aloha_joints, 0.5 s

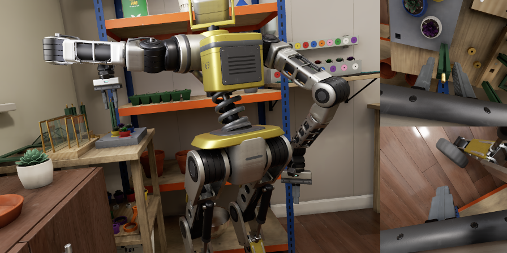R joints -58 10 4 99 -158 48 -150, -24 -270 528, -9 11 -99, 64 77 3, 0. L joints 120 73 -116 110 -81 89 15, 395 351 971, 1 0 -100, 34 94 0, 32. Torso joints 380. Base. Camera -790 424 1033, 93 -34 -17, -36 -93 -10
[2.098, 1.267, -2.032, 1.916, -1.416, 1.554, 0.263, 0.29, -1.006, 0.180, 0.078, 1.736, -2.757, 0.842, -2.623, 0.00, 0.380, 0.000, 0.000, 0.000]

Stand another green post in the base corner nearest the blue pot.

[2.137, 1.152, -1.935, 1.595, -1.345, 1.714, 0.069, 0.32, -1.005, 0.180, 0.078, 1.735, -2.756, 0.841, -2.624, 0.00, 0.380, 0.000, 0.000, 0.000]
